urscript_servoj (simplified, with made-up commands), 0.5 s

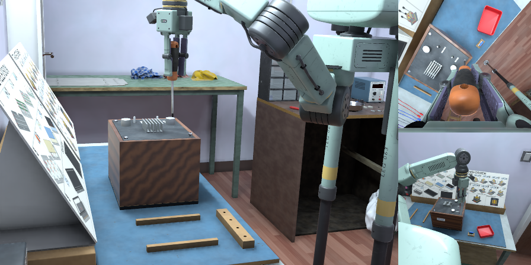R joints -46 120 62 100 54 108 -18, 613 -105 306, 0 0 -100, -77 -64 0, 29. Torso joints 611. Base. Camera 868 1120 441, -25 -94 -24, -97 25 4
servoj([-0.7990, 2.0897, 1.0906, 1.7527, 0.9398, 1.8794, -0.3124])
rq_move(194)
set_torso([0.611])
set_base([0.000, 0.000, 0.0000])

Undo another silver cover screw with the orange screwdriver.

servoj([-0.8080, 2.0960, 1.0898, 1.7588, 0.9342, 1.8775, -1.4094])
rq_move(254)
set_torso([0.610])
